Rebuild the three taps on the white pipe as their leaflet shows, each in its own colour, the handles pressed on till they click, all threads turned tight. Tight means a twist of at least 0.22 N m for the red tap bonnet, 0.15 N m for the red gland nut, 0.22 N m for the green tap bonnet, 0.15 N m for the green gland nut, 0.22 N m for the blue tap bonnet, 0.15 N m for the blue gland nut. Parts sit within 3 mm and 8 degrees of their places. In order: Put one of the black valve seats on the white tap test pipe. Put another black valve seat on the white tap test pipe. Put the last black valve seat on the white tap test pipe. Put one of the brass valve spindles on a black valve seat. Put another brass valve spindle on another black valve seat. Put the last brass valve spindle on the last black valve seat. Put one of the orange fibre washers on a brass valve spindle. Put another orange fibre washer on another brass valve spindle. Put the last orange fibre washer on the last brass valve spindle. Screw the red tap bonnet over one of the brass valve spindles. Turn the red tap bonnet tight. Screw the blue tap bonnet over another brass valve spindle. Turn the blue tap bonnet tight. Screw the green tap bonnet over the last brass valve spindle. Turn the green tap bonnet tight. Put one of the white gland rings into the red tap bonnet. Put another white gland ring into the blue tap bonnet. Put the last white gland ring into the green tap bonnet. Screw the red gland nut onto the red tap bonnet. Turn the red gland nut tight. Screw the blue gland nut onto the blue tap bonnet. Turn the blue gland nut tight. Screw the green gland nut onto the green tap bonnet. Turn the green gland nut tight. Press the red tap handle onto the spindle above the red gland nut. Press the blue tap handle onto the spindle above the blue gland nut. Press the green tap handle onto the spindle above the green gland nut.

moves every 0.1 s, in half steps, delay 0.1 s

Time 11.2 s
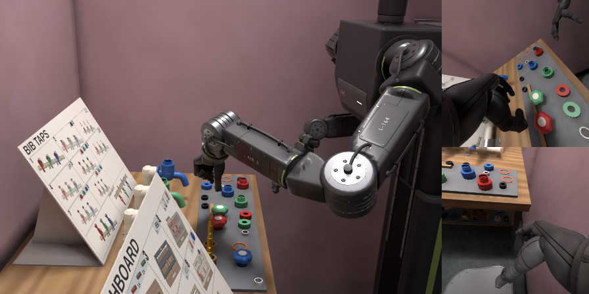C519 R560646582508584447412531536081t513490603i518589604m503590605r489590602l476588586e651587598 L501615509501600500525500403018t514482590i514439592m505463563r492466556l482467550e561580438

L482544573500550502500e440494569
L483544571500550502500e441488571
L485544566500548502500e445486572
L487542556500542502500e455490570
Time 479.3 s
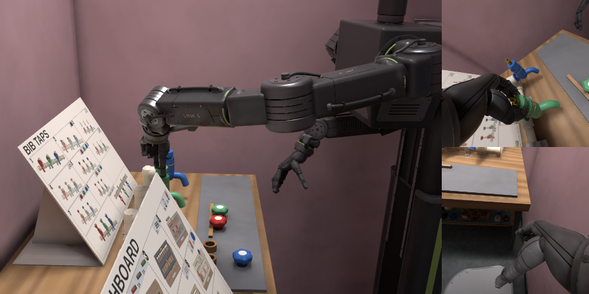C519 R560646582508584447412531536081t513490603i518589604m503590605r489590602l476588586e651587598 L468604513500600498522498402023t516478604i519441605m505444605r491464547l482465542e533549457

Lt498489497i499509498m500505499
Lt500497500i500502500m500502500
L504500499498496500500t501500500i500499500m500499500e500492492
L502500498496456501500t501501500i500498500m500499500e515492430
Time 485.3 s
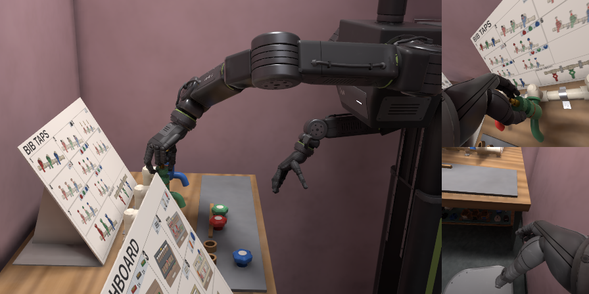C519 R560647582508584447412531536081t513490603i518589604m503590605r489590602l476588586e651587598 L469605513500600500581500559029t511482605i520437606m506443606r492466555l482467550e529531469

Lt502486497i500507499m499505497r500500498l500500498
Lt502479495i499510498m499508496
L502500500500514500500t501487497i500504499m499506498r500500497
L500500500500556500500t501487497i500504499m500508497l500500498
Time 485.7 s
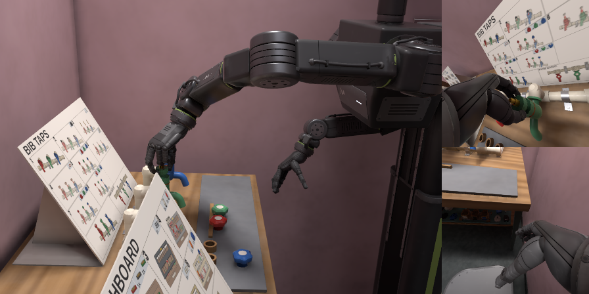C519 R560646582508584447412531536081t513490603i518589604m503590605r489590602l476588586e651587598 L469605513500600500578500562025t512480604i520442605m505443605r492466554l482467549e529531470

L500498498500600500500r500500498e518484427
L500498498500630500500t501486497m500509497r500500498l501500498
L502498498500640500500t502484496i499505499m500509497r500500498l501499498e529486413
L502500498500636500500t502482495i499506499m500509497r500500498
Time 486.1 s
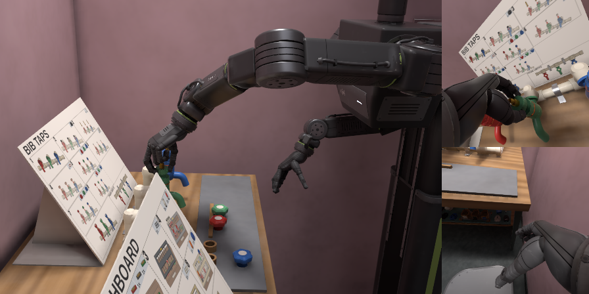C519 R560646582508584447412531536081t513490603i518589604m503590605r489590602l476588586e651587598 L469605513501600500597499524024t512480604i520442605m505444605r492466551l482467547e531529462

L502498500502628500500t501481495r500500498l500500498
L502498500502616502500t500482495m500510497r500500498l500500498
L500498500502608502500i499507498
L498498500503602504500
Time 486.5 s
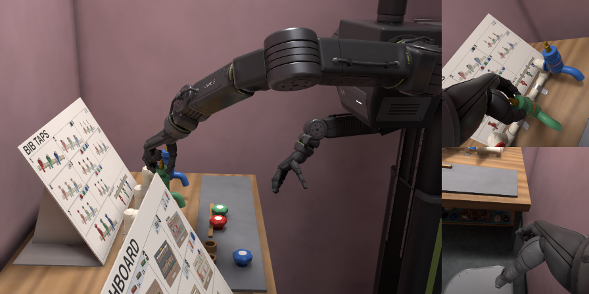C519 R560646582508584447412531536081t513490603i518589604m503590605r489590602l476588586e651587598 L469605513502600498592498460024t513478604i520441605m505443605r492466549l483466545e535528452

L498498500502608502500t500484495m500511496r499499499l500499499
L498498500504622499500
L500498500504632499500
L500498500506636499500t498483495r500499499l500499500
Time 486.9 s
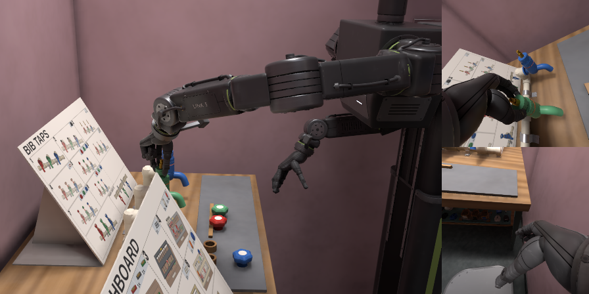C519 R560646582508584447412531536081t513490603i518589604m503590605r489590602l476588586e651587598 L469605513500600497546497411023t514479604i520441605m505444605r492465548l482465543e535541451

L502498502506622499500
L504498501506584499500t496484495r500499499
Lt497490497i499506499m500507498
Lt500498500i500501500m500502500
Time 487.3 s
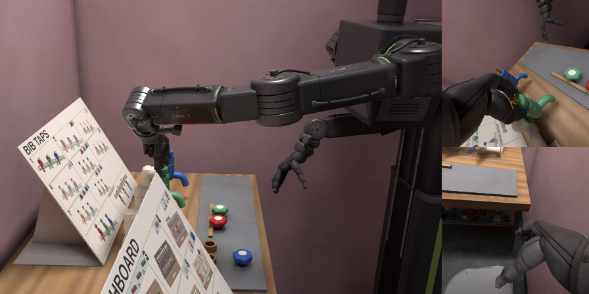C519 R560646582508584447412531536081t513490603i518589604m503590605r489590602l476588586e651587598 L468605513499600499485499401023t514478604i520440605m505443605r492465547l482465543e530549469

L504498499500492500500t501500500i500499500m500499500r500501500
L502500498498454500500t501501500i500498500m500499500e516492427
L502500498498414500500t501501500i500498500m500498500
L504498497500382500500t501502500i500497500m500498500e534464373
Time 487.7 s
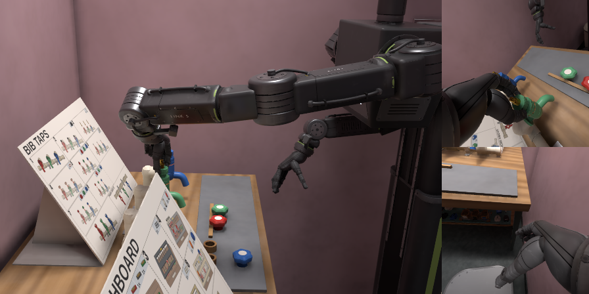C519 R560647582508584447412531536081t513490603i518589604m503590605r489590602l476588586e651587598 L468605513500600500481500402027t514480605i520439605m506442606r492465547l482464543e530549468

L508498498502368500500t501503500i500497500m500497500
L509496502504372501500t500503500r500500501l500501500e521410433
L509496504507384503500t499502500i500499500m500497499r500502502l500502502e506394478
L509496502507396503500i500502500r500501505l501503503e499396506
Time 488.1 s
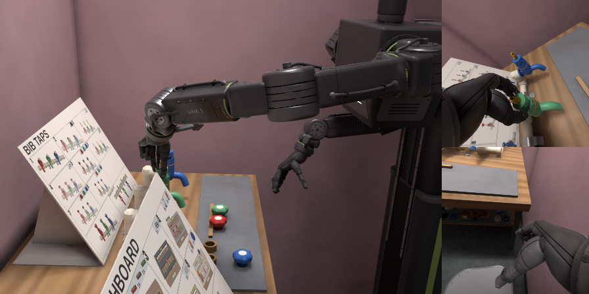C519 R560646582508584447412531536081t513490603i518589604m503590605r489590602l476588586e651586598 L468605512500600497547497412032t514482604i520436605m506439606r492465547l482465543e535541451

L508500500504398501500t499501500l501501505e498444511
L506498499504394499500t499501500r500500503l500500503e496486511
L502496502502382502500r500500502l500501502
L498494500501370504500r500500502l500500501
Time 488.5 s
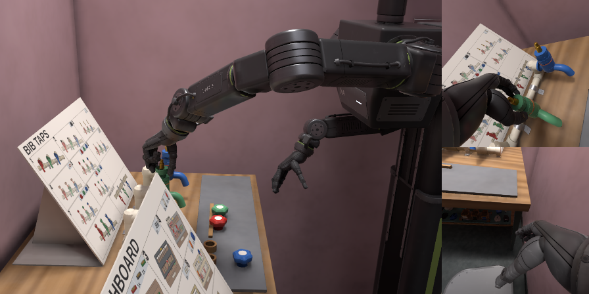C519 R560646582508584447412531536081t513490603i518589604m503590605r489590602l476588586e651587598 L469605513502600499588498453034t513484605i520438605m506437605r492466552l482467547e535529452

L498494502499358504500l500500501e472514573
L500496502499352504500r500500502l500500501e468510596
L501496504498364502500t500496500i500503500m500503500r500500502l500500502e471502608
L502498502498406502500t500495500i500505500m500505500
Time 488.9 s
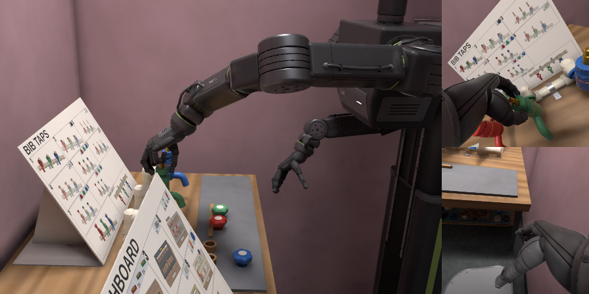C519 R560646582508584447412531536081t513490603i518589604m503590605r489590602l476588586e651587598 L469605513501600501597499525034t513484605i520438605m506437605r492467554l482467549e531531460

L502498502498448500500
Lt500501500i500505500m500505500
Li500505500m500505500
Li500505500m500505500
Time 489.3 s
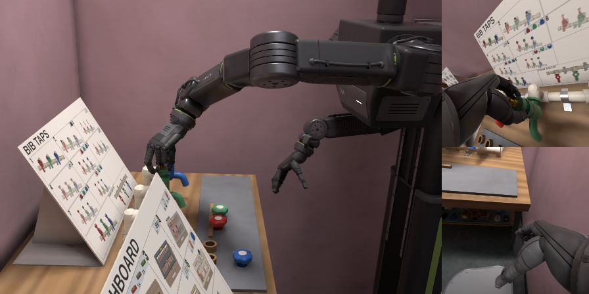C519 R560647582508584447412531536081t513490603i518589604m503590605r489590602l476588586e651587598 L469605513500600501578500562027t512482605i520443605m506442605r492467555l482467550e529531470

Lt501494499i500501499m500501499
Lt501486497i499503498m500503498r500499498l501500498
L504498501500502500500t502480495i499506498m499506497r500500497
L502498500500534500500t502481495i499508498m499508497
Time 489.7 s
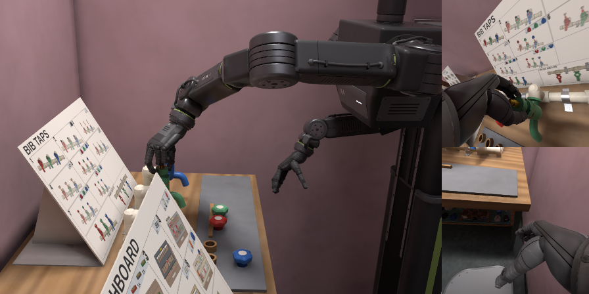C519 R560646582508584447412531536081t513490603i518589604m503590605r489590602l476588586e651587598 L469605513500600500578500563025t512482604i520444605m506443605r492466555l482467550e529531471

L500498500500580500500i499509498r500500498l501500498e513482444
L500498498500618500500m500509497r500500498
L502498498500638500500r500500498l500500498e529478411
L502498500500640500500m500508497r500500498l500500498
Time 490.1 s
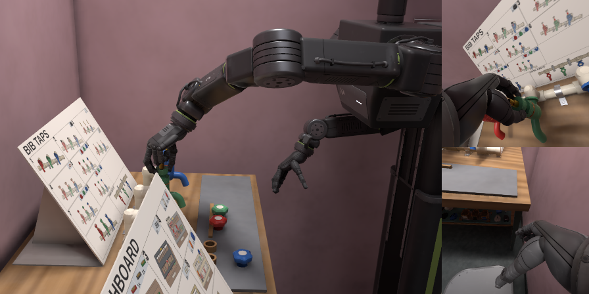C519 R560646582508584447412531536081t513490603i518589604m503590605r489590602l476588586e651587598 L469605513501600500594499534023t512480604i520445605m505444605r492466552l483467547e530529464

L504498499500632500500
L504498499502622502500t500482495i498508498m500507498r500500498l500500498
L502498500502612502500
L500498500503604504500
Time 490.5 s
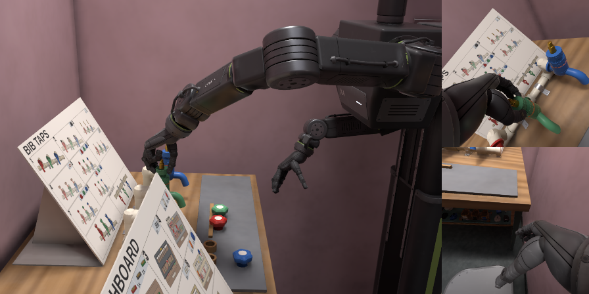C519 R560646582508584447412531536081t513490603i518589604m503590605r489590602l476588586e651587598 L469605513502600498592498460023t513480604i520444605m505443605r492466550l482467545e534528453

L498498498502602502500m500509497r500499498l500499499
L498498498504614501500
L500498498504628499500
L500498500504636499500
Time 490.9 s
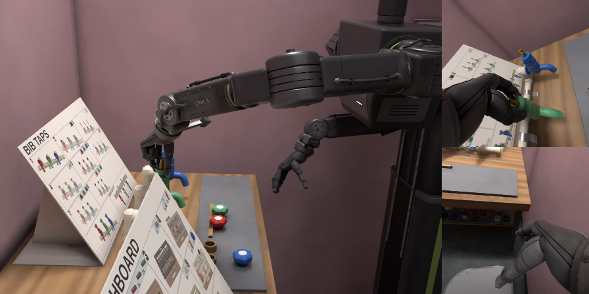C519 R560646582508584447412531536081t513490603i518589604m503590605r489590602l476588586e651587598 L469605513500600497554497416023t514480604i520444605m505444605r492466548l482466544e535539450

L502498500506636499500
L502498502506604499500t496483495i499511497m500507497r499499499l500499499
L504498501506562499500t496486496i499510497m500506497
Lt498494499i499504499m500503499r500499500
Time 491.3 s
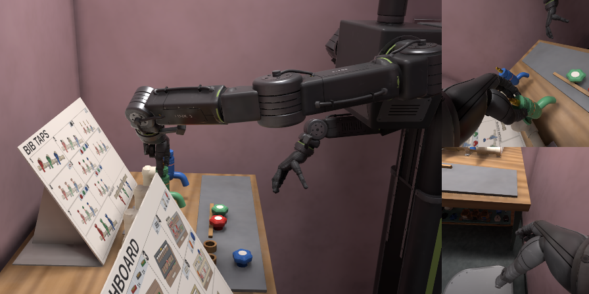C519 R560646582508584447412531536081t513490603i518589604m503590605r489590602l476588586e651587598 L469605513500600499485499401023t516479604i520443606m505444605r492465548l482466543e530549467

L502498500500506500500t501500500i499499500m500501500r501501501l500501501
L500498500498468500500t501501500i499498500m500499500l500501501e509490453
L500500500498424500500t501501500i500498500m500499500
L502498498498388500500t500502500i500498500m500498500e533468371
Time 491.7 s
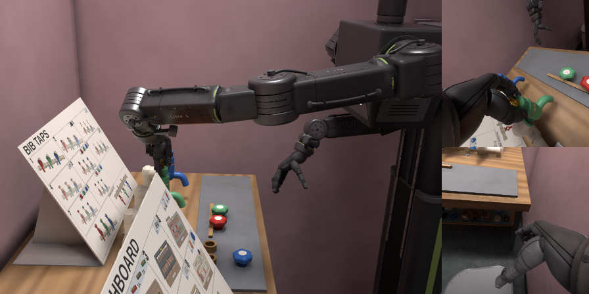C519 R560646582508584447412531536081t513490603i518589604m503590605r489590602l476588586e651587598 L468605513500600500477500403026t516481605i520441606m505443605r492466548l482466543e530549470

L505498497502368500500t500503500i500496500m500496500
L508496500504370501500t500503500e523414422
L509496504507380503500t500502500e510394467
L507496503506394501500t499500500m500498500r500500502l501501502e499392504
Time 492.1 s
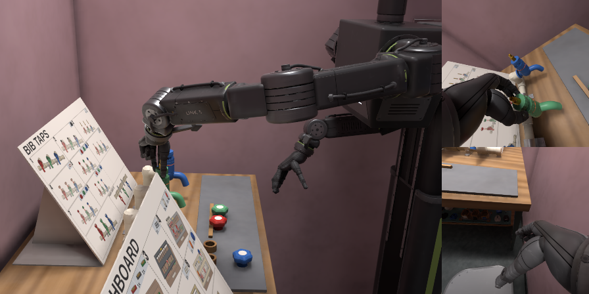C519 R560646582508584447412531536081t513490603i518589604m503590605r489590602l476588586e651587598 L468605513500600497542497409032t515484605i520437606m505440605r492466548l482466544e535542452

L506498501504400501500t498500500r499499504l501501504e497428515
L506498499504396499500i500501500r499500504e496472513
L502498502502390502500t498500500
L498496500501376504500r500500502l500500501
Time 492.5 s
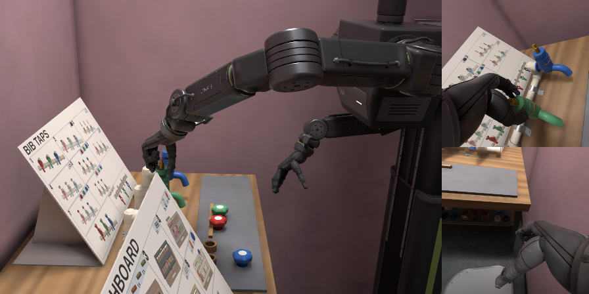C519 R560647582508584447412531536081t513490603i518589604m503590605r489590602l476588586e651587598 L469605513502600499585498448034t514484605i520437606m505438605r492466551l482467547e535528452

L496494501501364504500t499498500i500502500m500501500r500500503l500500503
L498496500499356504500t500495500i500506500m500505500e471518581
L500496502498354502500t500495500e470514604
L504496501498388502500t501500500i500506500m500505500
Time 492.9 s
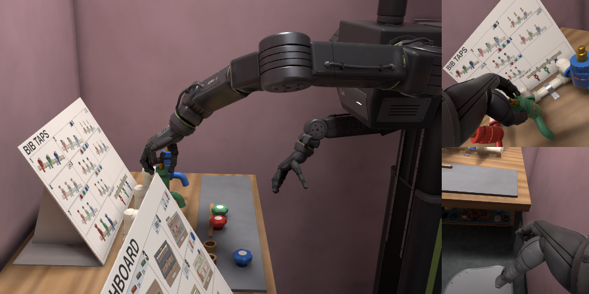C519 R560646582508584447412531536081t513490603i518589604m503590605r489590602l476588586e651587598 L469605513501600501599499517031t512483605i520439606m505439605r492466555l482467550e532530459

L504498501496432501500t501500500i500506500m500505500
Li500506500m500505500
Lt500496499i500502499m500501499
Lt501489498i499504498m500503498r500500499l500500499
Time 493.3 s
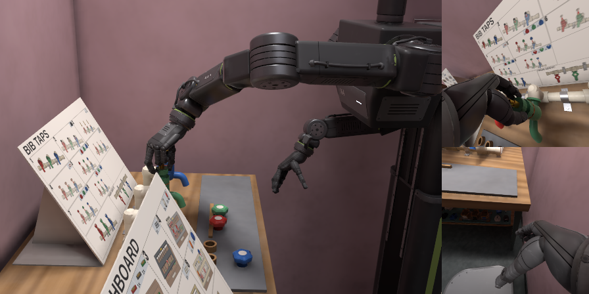C519 R560647582508584447412531536081t513490603i518589604m503590605r489590602l476588586e651587598 L468605513500600500579500561026t512484605i520445606m505444606r492466555l482467550e529532470

Lt501482496i498507497m500506497r500500497l500500498
L504498499500516500500t501486497i498507498m500506498l501500498
L502498500500560500500t501486497i499508498m500507498l501500498e510484457
L502498498502604500500t501485496i499509497m500508497r500500498l501499498
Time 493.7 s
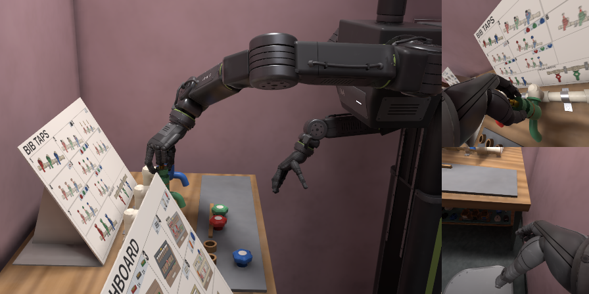C519 R560647582508584447412531536081t513490603i518589604m503590605r489590602l476588586e651587598 L469605513500600500579500561024t513481604i520445605m505443605r492466553l482467549e529532470

L502498498502632500500t501483496i499510497m500509497r500500498e527480409
L504498497502640500500r500500498l500500498
L504498499502634500500m499508497r500500498l500500498
L504498499502626502500r500500498e517496454
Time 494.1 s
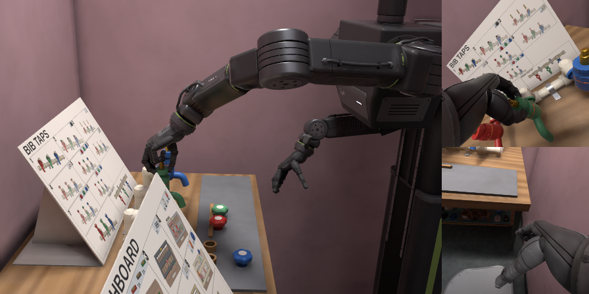C519 R560646582508584447412531536081t513490603i518589604m503590605r489590602l476588586e651587598 L469605513501600500600499503023t513481604i520445605m506444605r492466551l483466546e532529458

L502498498502616502500
L500496498503608504500r500499498l500500498
L500496498503602504500
L500498498502610502500
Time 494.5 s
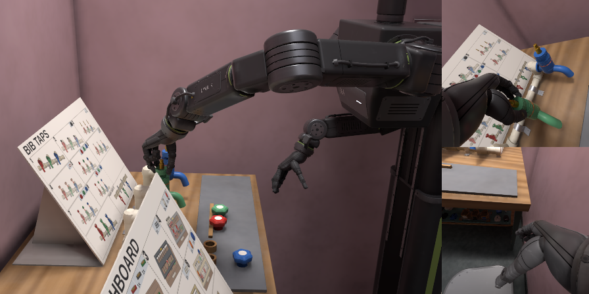C519 R560647582508584446412531536081t513490603i518589604m503590605r489590602l476588586e651587598 L469605514502600498579498439023t514480605i521445605m504444605r492466549l482466545e535530452

L499498496504622501500
L500498498504634499500t498483495r500499499l500499500
L500498498506638499500
L502498500506620499500
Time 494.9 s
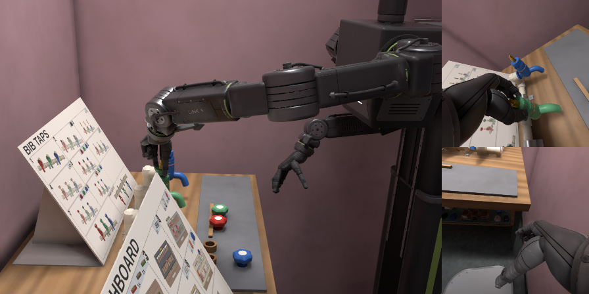C519 R560646582508584447412531536081t513490603i518589604m503590605r489590602l476588586e651587598 L469605513500600497527497404024t516480605i521444605m505444605r492465548l482466543e534544454

L502498500506578499500t495484495l500499499
Lt497491498i499507499m500504499
Lt500499500i500501500m500501500l500501500
L500498500500484500500t501501500i500499500m500499500l500501501
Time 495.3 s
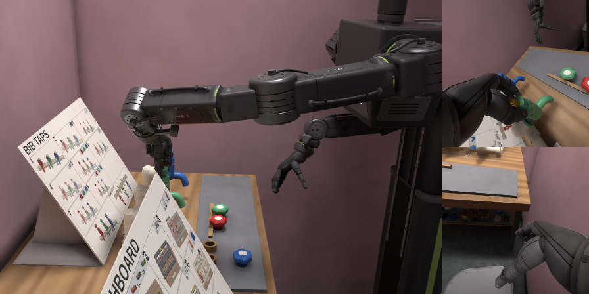C519 R560646582508584447412531536081t513490603i518589604m503590605r489590602l476588586e651587598 L469605513500600500475500403024t515480604i521444606m505444605r492464547l482465543e530549471

L500500500498442500500t501502500i500498500m500499500e516486415
L500500498498402500500t500502500i500498500m500498500
L504498497500376500500t499502500i500497500m500497500
L506496499504366501500t499503500i500497500m500496500e533432400
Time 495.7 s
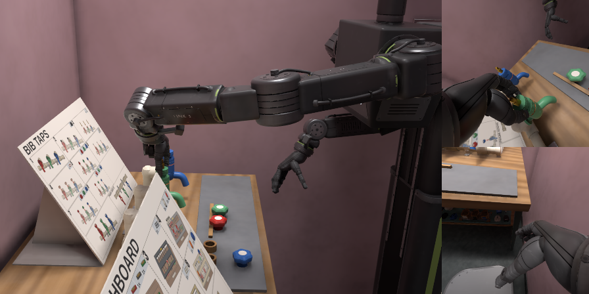C519 R560647582508584446412531536081t513490603i518589604m503590605r489590602l476588586e651587598 L468605513500600498498498400028t516483605i521441606m505442605r492464547l481466543e531547462

L507494503507374503500t500502500i500497499
L507496503507388503500t499501500i499497500r500501502l501500501
L507498503504398501500t498500500i499499500m500499500r500501503l501502502e500408510
L506498501504398499500t497499500i499500500r500503504l501501504e496454513
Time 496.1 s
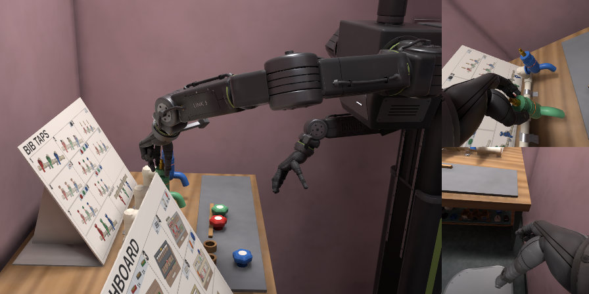C519 R560646582508584447412531536081t513490603i518589604m503590605r489590602l476588586e651587598 L468605513500600498564498423034t516485605i521437605m505438605r492464547l481466544e535535450

L504496501502390502500r500501505
L500496500503378504500l500500502
L496494501501366504500r500500502l500500501
L496494501499356504500t500495500i500506500m500505500r500500503l500500503
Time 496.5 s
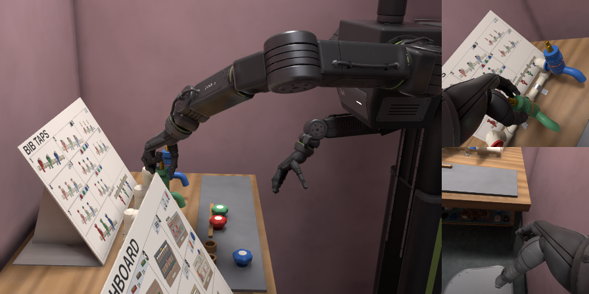C519 R560646582508584447412531536081t513490603i518589604m503590605r489590602l476588586e651587598 L469605513502600500596498472034t513484605i520438606m505438605r492466553l482467547e534529453

L500496500498352502500e469512600
L502496500496374503500t500495500i500506500m500505500e474500603
L504496501496418503500t501500500i500506500m500505500
Li500506500m500505500
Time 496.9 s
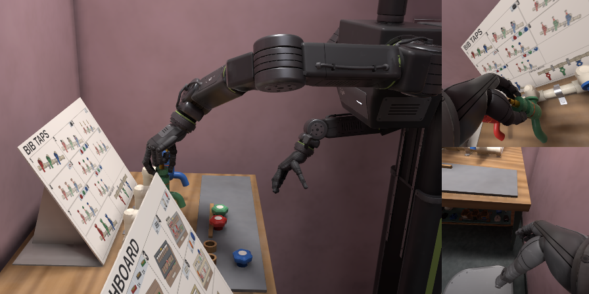C519 R560646582508584447412531536081t513490603i518589604m503590605r489590602l476588586e651587598 L469605513501600501588499548027t511483605i520443606m505443605r492466555l482467550e530531466

Lt502497500i500502500m500501500
Lt501489498i499503498m500503498r500500499l500500499
Lt501481496i499506498m500506497r500500497l500500498
Lt501484496l501500498
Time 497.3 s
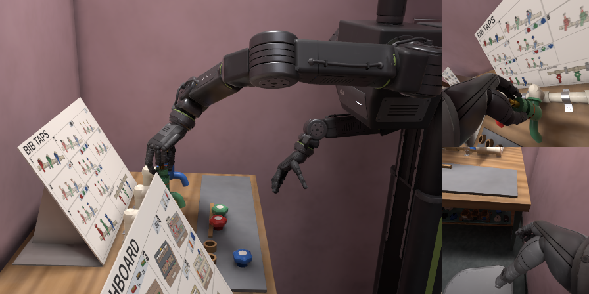C519 R560646582508584447412531536081t513490603i518589604m503590605r489590602l476588586e651587598 L469605513500600500578500562026t512483605i520445606m505444606r492466555l482467550e529531471

Lt501486497i499507498l501500498
Lr500500498l501499498
L504498497r500500498
Lr500500498l500500498
Lt500487497r500500498l500500498
hold
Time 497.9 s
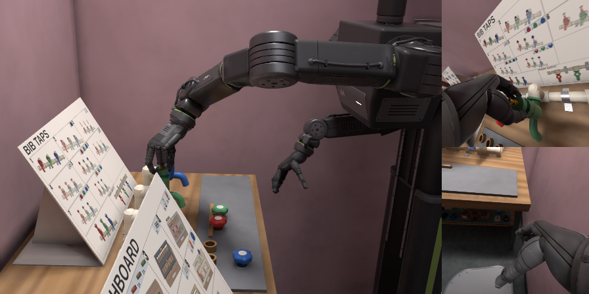C519 R560646582508584447412531536081t513490603i518589604m503590605r489590602l476588586e651587598 L469605513500600500578500563024t512481605i521445605m505443605r492466551l483466547e529531471

Lr499500498l500500498
Lt500485496i498508498m500508497r499499498
L502498498502508500500t500482495i498509497m500509496l500499498
L502498498502546500500t500481495i498510497
L502498498500592500500r500499499e517482431
L504496497500626500500r500499499l500499499
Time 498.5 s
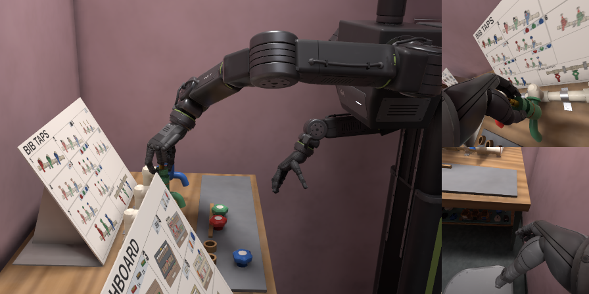C519 R560647582508584446412531536081t513490603i518589604m503590605r489590602l476588586e651587598 L469605513500600500582500558024t512481605i520445605m505444605r491466548l482466543e529531469

L504496497500642500500e529482411
L504498497500638500500
L505498497502630500500
L504498497502618502500
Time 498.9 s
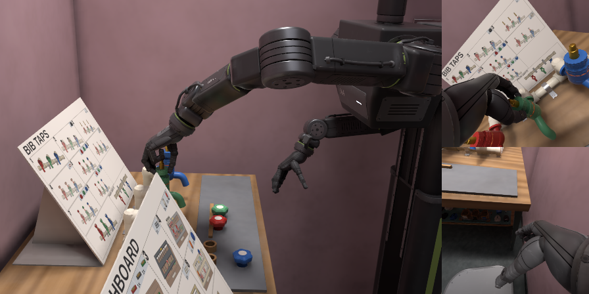C519 R560646582508584446412531536081t513490603i518589604m503590605r489590602l476588586e651587598 L469605513501600499599498489024t512481605i520445605m505444605r491465547l482465542e533528456

L502496498503610504500
L499496496503604504500
L499496496502606502500
L499496496502618500500
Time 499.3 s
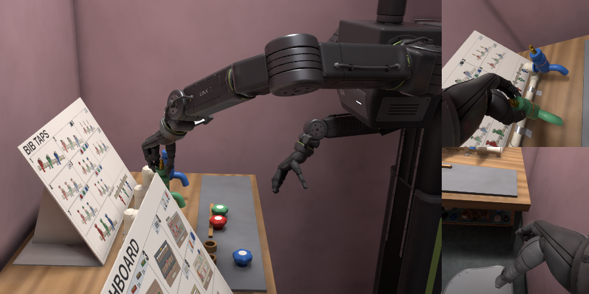C519 R560647582508584446412531536081t513490603i518589604m503590605r489590602l476588586e651587598 L469605513501600498578498437024t512480605i520444605m505443605r491465547l482465542e535532450

L499498496504630499500
L500498498506638499500t498483495m499510497r500499500
L502498498506630499500
L504498499506592499500
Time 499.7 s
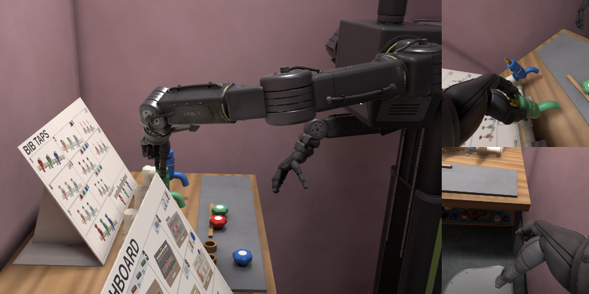C519 R560646582508584447412531536081t513490603i518589604m503590605r489590602l476588586e651587598 L469605513500600497514497401024t514479605i520443606m505443605r492465547l482465542e533546457

L506498499504552499500t498489497i499509498m500507498
Lt500497499i500503499m500502499
L504498497500496500500t501500500i500499500m500499500
L502498498498454500500t501501500i500498500m500499500e511488433
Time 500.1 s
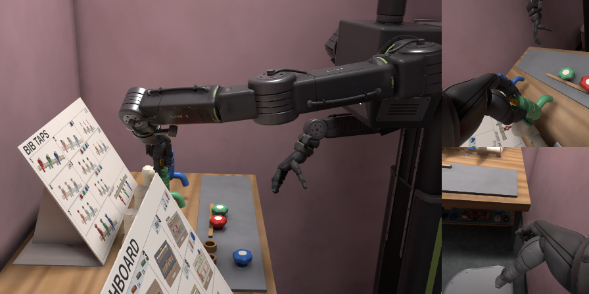C519 R560647582508584447412531536081t513490603i518589604m503590605r489590602l476588586e651587598 L469605513500600500474500403024t512480604i520442606m505443606r492464547l482465542e530549471

L502498498500412500500t501502500i500498500m500498500
L504498497500380502500t501502500i500497500m500498500
L506498499502366502500t500504500i499496500m500496500r500501501l500500501e532438394
Re498500500 L505496503505372503500t500503500i499497499r500501504l500501503e520408437
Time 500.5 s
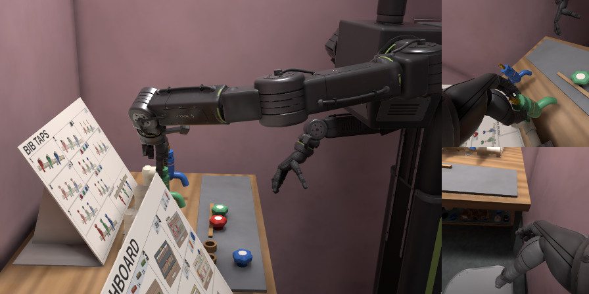C519 R560646582508584446412531536081t513490603i518589604m503590605r489590602l476588586e651587598 L468605513500600497511497401030t513482605i521439606m505440606r492464547l482465542e533546458

L507496505507384503500t499502500i499499500l501502505
L507498503506396501500t499500500l500501503e500400508
L508498500504400501500i500501500m501500500r500502503l501502503e497438515
L506498501502396500500r500502503l500501502e496482513
